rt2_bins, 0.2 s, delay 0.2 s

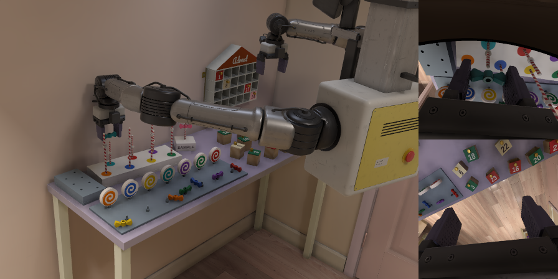R 544 -59 348, 0 0 -100, 0 -100 0, 94. L 597 567 151, 1 0 -100, 19 -98 0, 51. Base. Camera -728 986 764, 78 -48 -41, -50 -86 7

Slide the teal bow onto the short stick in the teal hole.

0 128 128 128 128 128 128 0 128 128 120 128 128 128 128 128 128 128
